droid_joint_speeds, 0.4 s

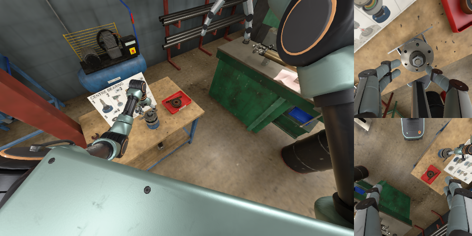R joints 113 -19 4 8 -115 -69, 623 -29 674, 0 0 -100, 0 100 0, 126, tips 0 -75 146, 12 74 147, -12 74 147. L joints 24 14 78 13 -101 104, 541 338 183, 0 0 -100, 30 -95 0, 51, tips 0 35 145, 12 -33 146, -12 -34 147. Torso joints 929. Base. Camera 124 18 857, 52 13 -84, 24 -97 0

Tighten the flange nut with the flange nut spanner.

[-0.01, 0.00, 0.02, 0.00, -0.01, 0.00, 0.00, 0.000, 0.000, 0.000, 0.000, 0.000, 0.000, 0.000, 0.000, 0.000, -0.41, 0.54, 0.48, 0.59, -0.06, -1.05, 0.59, 0.000, 0.000, 0.000, 0.000, 0.000, 0.000, 0.000, 0.000, 0.000, 0.000, 0.000, 0.000, 0.000]
